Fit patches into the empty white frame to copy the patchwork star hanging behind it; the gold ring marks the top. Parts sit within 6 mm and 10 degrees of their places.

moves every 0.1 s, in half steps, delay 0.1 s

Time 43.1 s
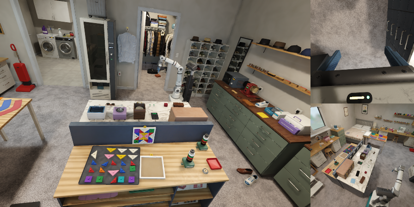C532 R534700837486599499508500400110e628679844

B500500500
hold
B501500500
B502500502
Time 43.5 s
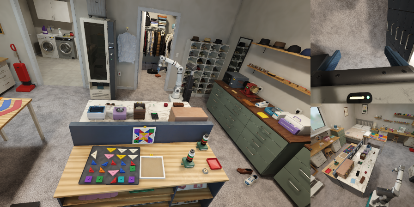C532 R534700837486599499508500400110e628679844

B505500502
B508500502
B511500503
B513500503
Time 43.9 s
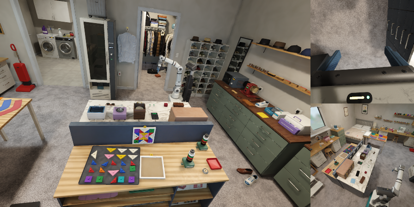C532 R532700837486599499508500400110e626679844

B515500503
B517500503
B519500502
B521501501
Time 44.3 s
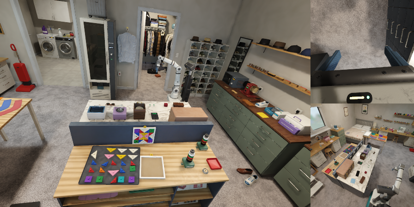C532 R526700835486599499508500400110e620679844

B523501500
B526501499
B528501498
B530500498
